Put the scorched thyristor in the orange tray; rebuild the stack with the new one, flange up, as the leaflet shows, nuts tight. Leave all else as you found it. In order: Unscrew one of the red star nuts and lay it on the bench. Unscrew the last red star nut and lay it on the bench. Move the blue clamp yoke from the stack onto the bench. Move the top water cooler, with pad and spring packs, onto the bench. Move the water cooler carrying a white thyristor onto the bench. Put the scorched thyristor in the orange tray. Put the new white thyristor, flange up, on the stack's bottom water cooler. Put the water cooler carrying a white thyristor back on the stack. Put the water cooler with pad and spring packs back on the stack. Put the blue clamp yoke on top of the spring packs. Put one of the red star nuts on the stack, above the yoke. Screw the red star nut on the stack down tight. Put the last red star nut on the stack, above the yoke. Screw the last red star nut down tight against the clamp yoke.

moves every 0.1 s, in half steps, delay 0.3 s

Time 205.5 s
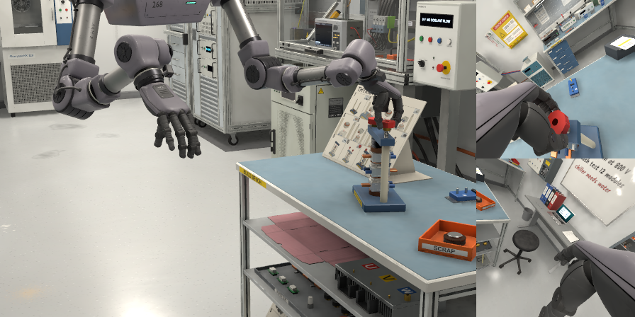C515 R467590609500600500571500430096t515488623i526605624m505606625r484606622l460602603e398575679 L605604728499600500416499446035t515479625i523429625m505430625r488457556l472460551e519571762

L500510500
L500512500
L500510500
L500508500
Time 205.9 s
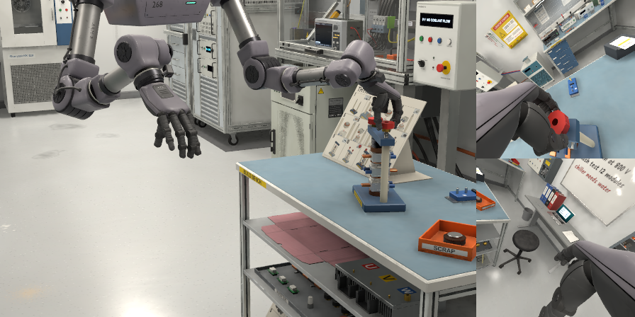C515 R467590609500600500571500430096t515488623i526605624m505606625r484606622l460602603e398575679 L604605728499600500416499446035t515479625i523429625m505430625r488457556l472460551e518572762

L500506500
hold
Lt500486497i500508498
Lt500487497
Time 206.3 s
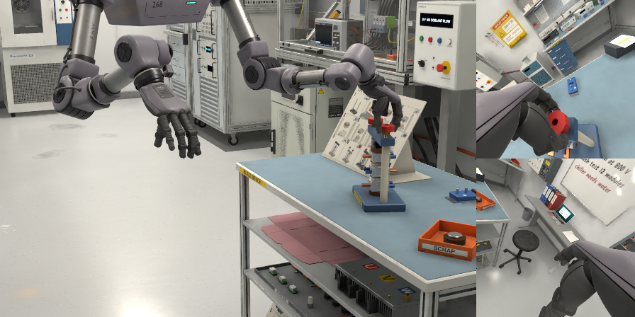C515 R467590609500600500571500430096t515488623i526605624m505606625r484606622l460602603e398575679 L604607728499600500416499446034t515479625i523429625m505430625r488457556l472460551e518572762

hold
L500500500500512500500
L500500500500532500500
L500500500500556500500
L500502500500578500500t501486497
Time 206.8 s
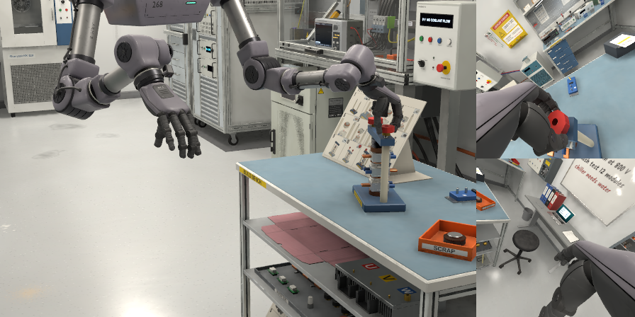C515 R467590608500600500571500430096t515488623i526605624m505606625r484606622l460602603e398575679 L604608728499600500414499448034t515479624i523429625m505430625r488457556l472460551e518572763

L502500501500594500500m500506499
L502500501498598499500
L502500501499588498500t501483496i500508498m500507498
L501500502499568498500t501481496i500509498
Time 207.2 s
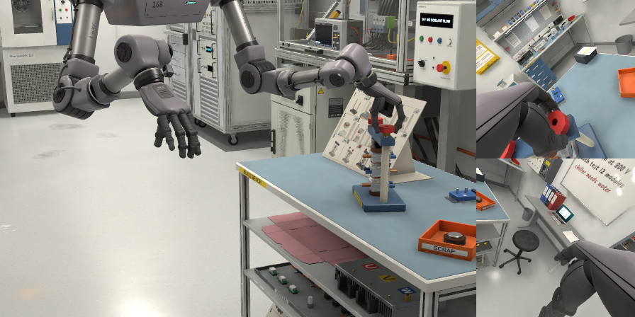C515 R467590609500600500571500430096t515488623i526605624m505606625r484606622l460602603e398575679 L604608728499600501400499499034t515479624i523429625m505430625r488457556l472460551e515577774

L502500501498544499500t500490498i500505499m500504499
L502500501498520501500t499500500i500500501m500499500
Lt500501500i500499500
L500500500500500500500i500499500m500499500
